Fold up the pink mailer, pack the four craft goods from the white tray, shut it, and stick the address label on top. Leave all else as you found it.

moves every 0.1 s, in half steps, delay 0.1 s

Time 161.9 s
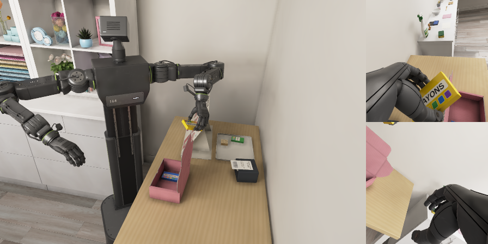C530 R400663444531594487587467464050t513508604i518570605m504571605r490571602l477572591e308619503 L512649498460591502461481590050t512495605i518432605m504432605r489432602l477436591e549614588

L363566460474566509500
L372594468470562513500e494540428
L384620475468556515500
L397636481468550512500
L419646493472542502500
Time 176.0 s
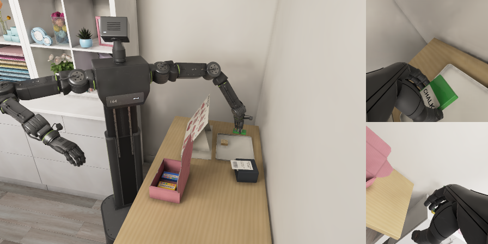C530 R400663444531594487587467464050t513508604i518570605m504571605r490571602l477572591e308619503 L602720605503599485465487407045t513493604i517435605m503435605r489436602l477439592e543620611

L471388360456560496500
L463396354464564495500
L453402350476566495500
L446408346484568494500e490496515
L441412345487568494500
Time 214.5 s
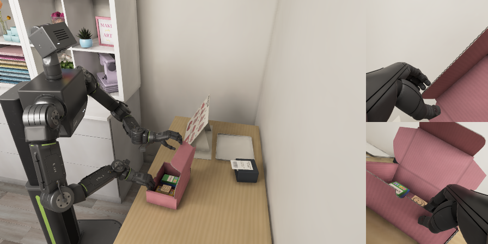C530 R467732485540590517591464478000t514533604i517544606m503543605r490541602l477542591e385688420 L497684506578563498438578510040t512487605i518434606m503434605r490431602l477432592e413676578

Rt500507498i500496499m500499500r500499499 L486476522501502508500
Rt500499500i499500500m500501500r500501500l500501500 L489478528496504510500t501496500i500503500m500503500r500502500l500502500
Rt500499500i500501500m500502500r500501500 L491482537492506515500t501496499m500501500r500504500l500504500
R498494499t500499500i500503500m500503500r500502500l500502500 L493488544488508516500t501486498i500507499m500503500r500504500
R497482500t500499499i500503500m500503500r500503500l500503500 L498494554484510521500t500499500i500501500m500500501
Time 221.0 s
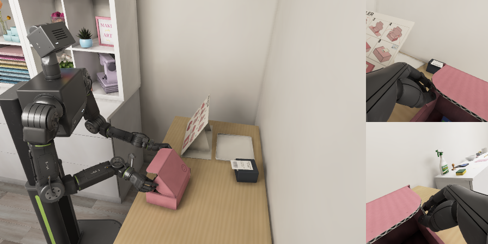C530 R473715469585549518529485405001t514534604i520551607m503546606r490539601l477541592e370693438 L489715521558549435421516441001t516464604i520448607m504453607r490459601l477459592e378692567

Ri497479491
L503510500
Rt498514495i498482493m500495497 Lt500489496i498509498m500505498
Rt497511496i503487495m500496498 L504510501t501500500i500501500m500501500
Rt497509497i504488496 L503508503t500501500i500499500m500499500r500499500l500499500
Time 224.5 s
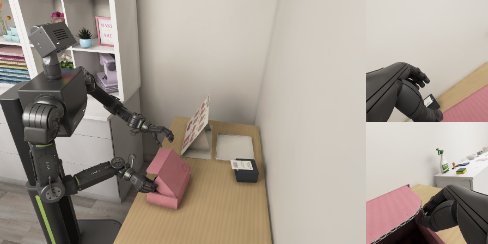C530 R473717469584550519530486406002t515532605i517549607m504545605r490543602l477541592e370693438 L483686511555577468426563523055t512494604i518427605m503427605r490426602l477427592e400675594

L491496450
Ri500490496m499500500 L494498476507508498500
hold
Rm500499499
hold
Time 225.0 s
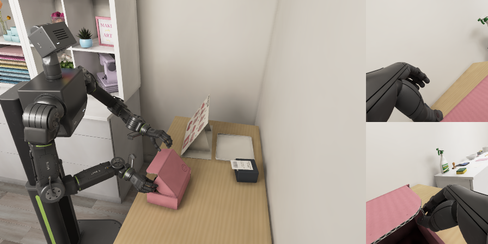C530 R473717469584550519530486406002t515532605i518549607m503545605r490543602l477541592e370693438 L482685502555579471430562537055t512494604i518427605m503427605r490426602l477427592e406675589

hold
L496518502
L493538502
L492552503502498501500
Rt496505498i499493498 L493554502502498504500e486512495
R498500499t499502499i500498499 L496552499505498510500
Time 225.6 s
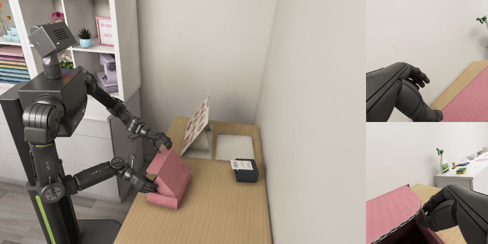C530 R473717469584550519530486406002t515532605i518549606m504545605r490543602l477541592e370693438 L481690502555579471430562537055t512494604i518427605m503427605r490426602l477427592e404677589

Rt500499500i500501500m500501500r500501500l500501500 L500548497507500514500
R498500496t500499500m500502500r500502500l500502500 L502544494510500516500
Rt500498500i500502500m500503500r500503500l500503500 L504540495510500519500
R495498496t499497500i500502500m500503500r500503500l500503500 L503530497t501502501
R493498496t499494499i500506499m500506500r500507500l500507500
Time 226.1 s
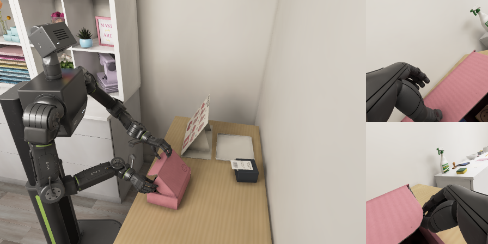C530 R473717469584550519530486406006t516530605i518550606m504546605r490544602l477543592e369693438 L481700502548584475425554539053t512493604i518427605m503427605r490426602l477427592e405677587

R483496498t498492499i500506499m500508500r500508500l500515500 Lt501503501
R473494498t498493499i500504499r500507500l500512500 L498502499
R462494498500498500500t498497500m500504501r500506500e476494482
R456494493502496501500
R452494482502492504500i500499500 Lt500500499
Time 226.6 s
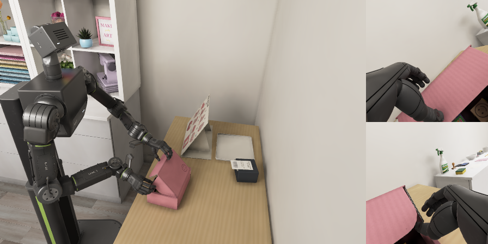C530 R470716469584550520531486406021t513522604i518556605m504555605r490553602l477557592e367693436 L481702502544587477423550540056t513495605i518427605m503427605r490426602l477426592e406676587

R453494469506488508500t500501500
R457496449508482512500t500501500r499501500
R462496435511476515500
R478496428511470515500e485450378 Lt500499500
R498496429510466516500
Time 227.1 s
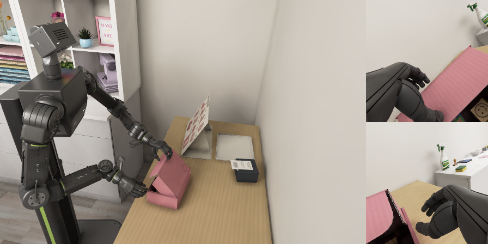C530 R461716462579554529540491409020t513523604i518555605m504555605r489556602l477557592e359688424 L481702502544586477423550540056t513496604i518427605m503427605r490426602l477426592e406676587

R527494439507462517500
R552494447504460517500 Lt500498500
R575492457500458516500
R591492463498458514500e608440416 Lt501498501
R600492471495456514500 Lt501497501
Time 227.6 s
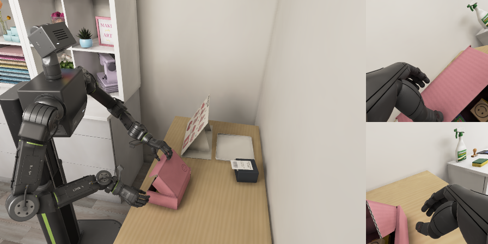C530 R466715451562560550562501421020t513523604i518555605m504555605r489556602l477557592e366678402 L481702502544587477423550540056t512496604i518427605m503427605r490426602l477426592e406676587

R605492474495456514500
R605494483495454514500
R606496491495452514500
R605500501494450513500
R603502510494450513500
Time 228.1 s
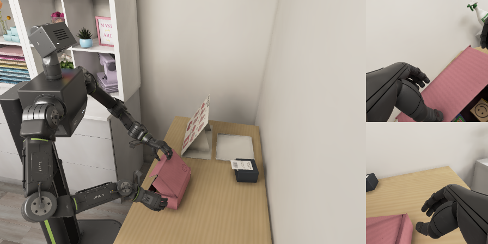C530 R485715448538567564583507444020t513523604i518555605m504555605r489556602l477557592e389666391 L481702502544587477423550540055t512495605i518427605m503427605r490426602l477426592e406676587

R599504520494452513500 L499500502500500500500
R594506526495454512500e655408535
R589510532495462509500e647414554 Lt502498500
R582510534493470505500e620448570
R571514543495478503500e585490579 Lt502498499
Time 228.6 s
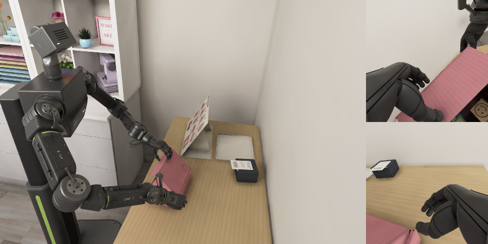C530 R503718453509570570595514474020t513523604i518555605m504555605r489556602l477557592e418652395 L481702502544587477423550540055t512495605i518427605m503427605r490426602l477426592e406676587

R559520557496484502500
R546530569
R536536574499494502500
R528538575 Lt501499500
R522540572
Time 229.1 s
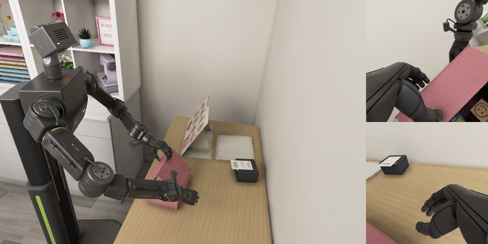C530 R515722463500572569598515484020t513523604i518555605m504555605r489556602l477557592e431653411 L481702502544587477423550540054t513493604i518427605m503427605r490426602l477426592e406676587

R514538563 Lt500499501
R508536555 Lt500500501
R500534545
R498530538
R496522526
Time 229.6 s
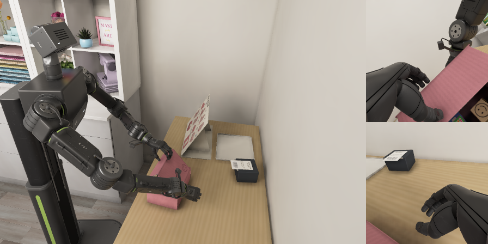C530 R518730475499572569598516485020t513523604i518555605m504555605r489556602l477557592e434660425 L481702502544587477423550540053t513493605i518427605m503427605r490426602l477426592e406676587

Lt499501500
hold
Lt499502500
hold
hold
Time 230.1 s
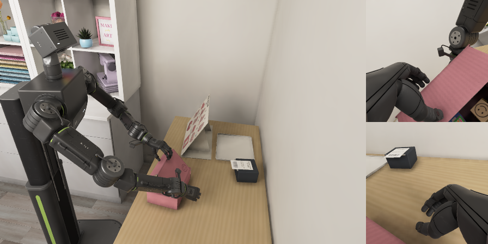C530 R518733479499572569598516484020t513523604i518555605m504555605r489556602l477557592e434662430 L481702502544587477423550540054t513494605i518427605m503427605r490426602l477426592e406676587

hold
hold
R496496502 Lt499502499
hold
hold
Lt499501500
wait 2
R489496506 L500502500502500504500t499500500
R480498514 L501506498505500507500
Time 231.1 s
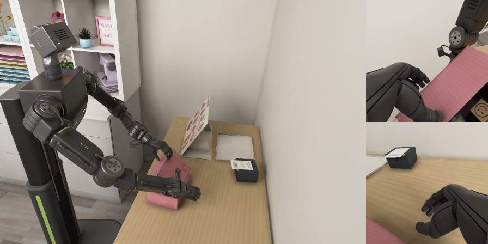C530 R518733479499572569598516484020t513523604i518555605m504555605r489556602l477557592e434662430 L481702502544587477423550540056t512496604i518427605m503427605r490426602l477426592e406676587

R477500514 L498516499506500511500t499499500
R478502513 L497524497507500514500
R485500508 L496536499506500511500
L496544499503500508500t500500501
L498548499t501500501
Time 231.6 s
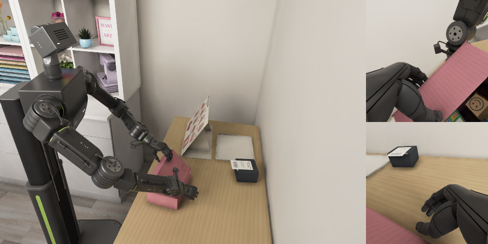C530 R515734481500572569598516484020t513523604i518555605m504555605r489556602l477557592e434660427 L481705502538590480420543541056t511495604i518426605m503427605r490426602l477426592e408675586

L503548500500502500500t501499501
L510548498r500502500l500501500
L513546498500500497500t501492500i500503500m500502500r500505500l500504500
L503544500498500496500t500491500i500504500l500504500
R497498500 L493542502497500495500l499501499
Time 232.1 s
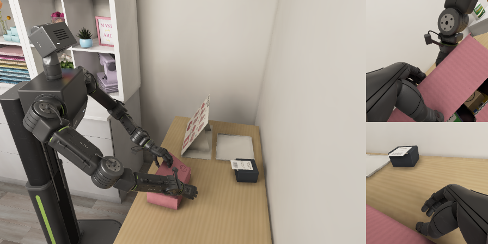C530 R515733481499573569598516484020t513523604i518555605m504555605r489556602l477557592e434660427 L482714501537591481419542542058t512497605i518426605m503427605r490428602l478429593e407678583

L489532504m500502500l499498498e481512497
L490522502e490506499
Li500504500m500502500
Lt499494500i500503500r500501500
hold
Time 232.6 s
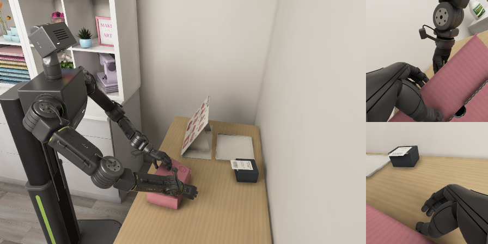C530 R515733481499572569598516484020t513523604i518555605m504555605r489556602l477557592e434660427 L481720502539590479421545541055t512495605i518427605m503427605r490431602l477430592e404680583

hold
L497504503t499496500i500502500m500501500
L493506505t500499500i500501500
L491510508t500501500i500499500m500499500r500499500
L488512508t500501500i500499500m500499500r500499500l500498500
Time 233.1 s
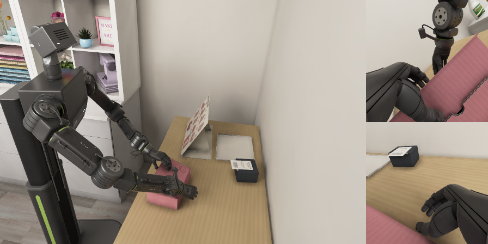C530 R515734481499572569598516484020t513523604i518555605m504555605r489556602l477557592e434660427 L480720502539590479421544541057t513496605i518426605m503427605r490431602l477430591e403680583

L485516511t499501500i500499500m500499500r500498500l500497500
L482520511t500502500i500499500m500499500r500498500
L481524510t500506500i500495500m500495500r500493500l500496500
L482528508t500510500i500492501m500489500r500487500l500489497
L486528507i499493501m500489500r500486499
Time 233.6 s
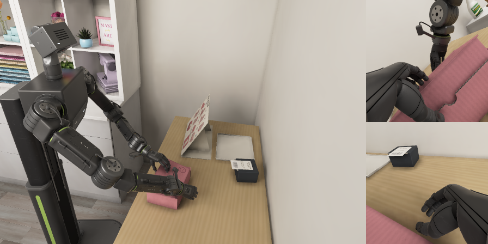C530 R515734481499572569598516484020t513523604i518555605m504555605r489556602l477557592e434660427 L478724503539590479421544542068t512500605i518419605m503420605r490424602l477424591e400681584

L490528505i499496500m500492500r500488499l500492496
L493528502i499499500m500496500r500494499
L496528502m500499500r500500501
L496526502i500501500m500501500r500503501
L496524502m500502500
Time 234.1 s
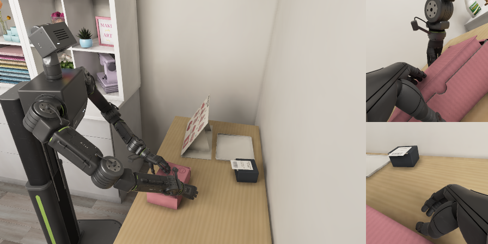C530 R515734481499572569598516484020t513523604i518555605m504555605r489556602l477557592e434660427 L476729504539590479421544542081t512507604i517411604m503409605r490411602l478417588e397683582

L497516500i500503501m501503501r500502500
Li500504502m501504501
L499506502i500505502m500505501
Lm500506501
Li500505502m500506501
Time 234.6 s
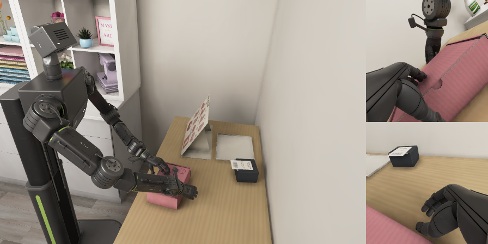C530 R515734481499572569598516484020t513523604i518555605m504555605r489556602l477557592e434660427 L476731504539590479421545541081t512507604i518412605m503411605r490414602l478417588e396684581

Lm500506501
R498494499t500497500i500503500m500503500r500503500l500503500 L497498500t500496500i500504501r500503500l499503502
R504476483 L493476502t500491500i500508500m500508500r500509500l499508503
R507452464e509464460 L486454504t500488500i500511500m500512500r500512500l500511503
R500430439 L482432505t500489500i500511500m500511500r500512500l500509502
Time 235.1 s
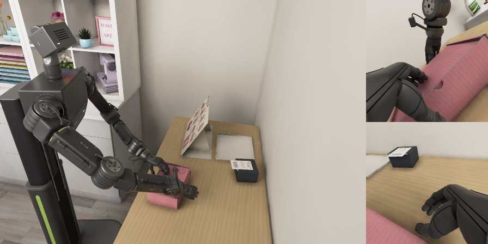C530 R515732480499572569598516484024t513521604i518558605m504558605r489559602l477560592e434660426 L476730504539590479420544541070t512501605i518419606m504418605r490419602l477422591e396684581

R483418422498500499500 L482426505t500488500i500510500m500512500r500512500l500510501e515476537
R463414412497500497500 L485444502t500486500i500511500m500512500r500512500l500512500
R444416412494500498500 L490468502t500487500i500511500m500512500r500512500
R421428423488500495500e433458383 Lt500494500i500511500m500511500r500505500l500504500
R402438436481500491500e406488389 Lt501493498i500504499m500503499r500504500
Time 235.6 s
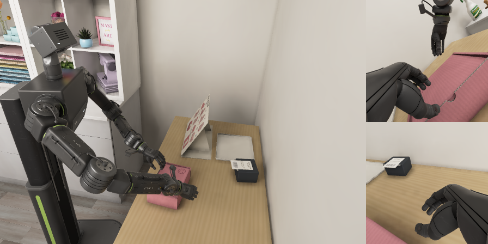C530 R511717464501574567598514484025t513520604i518558605m504558605r489559602l477560592e433646408 L473720505539590480420544542034t512483605i518436606m504436605r490438602l477439592e398681587

R384448447473502485500e390506398 Lt500499500i500503500m500503500r500502500l500501500
R374454453465502480500e386504411 Lt500495499i500504499m500502499l500501500
R367458458460504476500e390496422 Lt501486497i500510498m500505499
R363460460459504474500e398484432 Lt500501500i500501500m499500500r500501500
R361462461459502474500 Lt501494499i500503500m500502500
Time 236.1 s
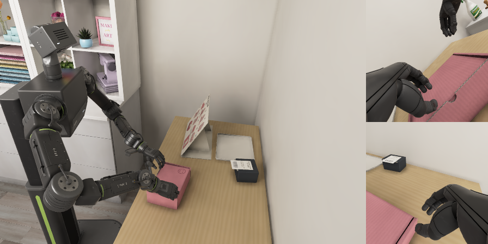C530 R488709453509586550598500481025t513520604i518558605m504558605r489559602l477560592e412645388 L473719505539590479420544542017t513473603i518446604m504442604r490440602l477439592e398680588

R366464465462502477500 Lt499508502i500495501m500499501
R398472474470502482500
R438482486
hold
hold
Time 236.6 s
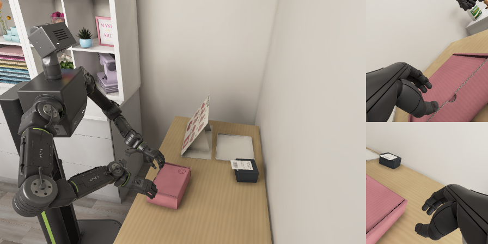C530 R469704447522592532597484481025t513520604i518558605m504558605r489559602l477560592e397641379 L473719505539590480420544542025t512479604i518441605m503441605r490441602l477439592e398680588

hold
hold
hold
R497498503
hold
L497498503
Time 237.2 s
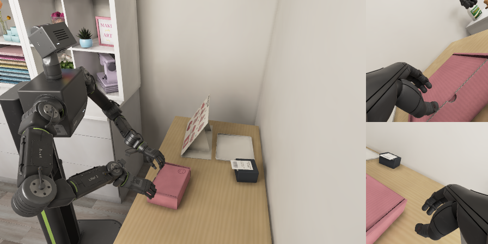C530 R468704447522593531597484481025t513520604i518558605m504558605r489559602l477560592e397641378 L473719505539590480420544542026t512480604i518441605m503441605r490441602l477439592e398680588

hold
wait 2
B501501497
B506504488
B513508473
B520512458
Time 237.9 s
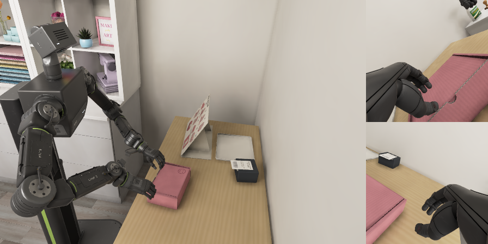C530 R468703446522593531597484480025t513520604i518558605m504558605r489559602l477560592e396641379 L474719504539590479421544543026t512480604i518441605m503441605r490441602l477439592e400680588

B525515446
B530517437
B533518430
B535519427
B535519427
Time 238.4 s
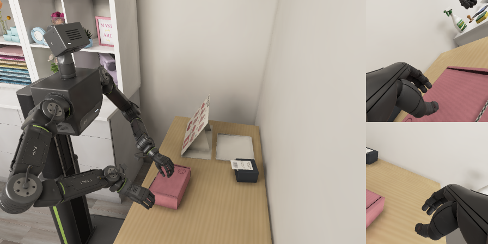C530 R469704432528593525590484460025t513520604i518558605m504558605r489559602l477560592e384641381 L486719488534590471431544558026t512480604i518441605m503441605r490441602l477439592e431680584

B533519431
B529517438
R496498502 B524514448
B519510460
B512507474
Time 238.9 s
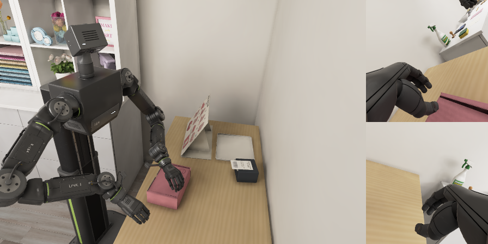C530 R466704416533593518578484440025t513520604i518558605m504558605r489559602l477560592e371641386 L497719465526590464447544573026t512480604i518441605m503441605r490441602l477439592e466680573

hold
hold
hold
L526490534495488493500 B500500499
L560484563491478486500
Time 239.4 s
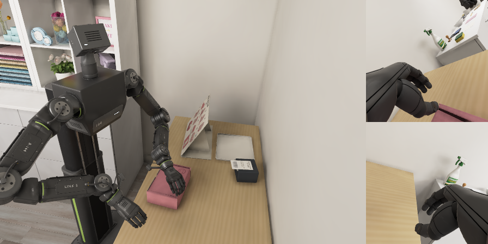C530 R464703412534593516575484436025t513520604i518558605m504558605r489559602l477560592e369641387 L497719461524590463451544575026t512480604i518441605m503441605r490441602l477439592e472680570

L584478589487468481500
L592476601486464477500e460500564
L591472606484464476500
L592474607485464474500
L594474606485462474500
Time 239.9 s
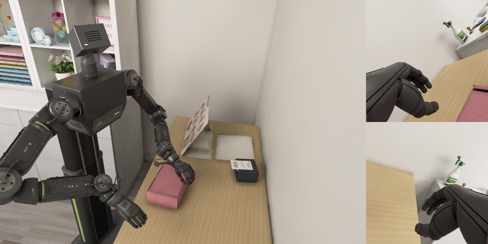C530 R465704412534593516575484436025t513520604i518558605m504558605r489559602l477560592e369641387 L512715475541583462444555561026t512480604i518441605m503441605r490441602l477439592e466680580

L595474604484462476500e458504533
L594474606484462476500e463504524
L594474606484462476500e470504516
L594474606485462474500e475506507
L595474604485462474500e483506501
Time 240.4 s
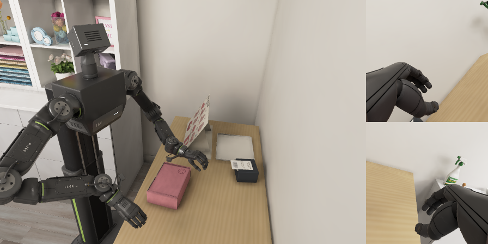C530 R465704412534593516575484436025t513520604i518558605m504558605r489559602l477560592e369641387 L531709495562571467441570540026t512480604i518441605m503441605r490441602l477439592e458681587

L595474604484462476500e491506495
L593476603484462476500e501504490
L587484595486464477500e509504484
L579494583487468481500
L562512562490476484500
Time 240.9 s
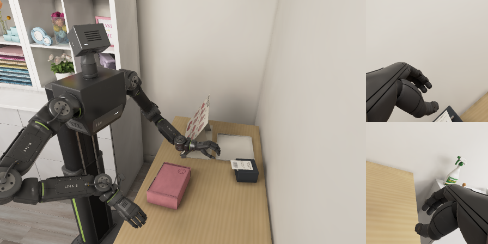C530 R465704412534593516575484436025t513520604i518558605m504558605r489559602l477560592e369641387 L551705516579557478446582518026t512480604i518441605m503441605r490441602l477439592e457681586

L547532544494482489500
L531550525
L519560511
L510548504
hold
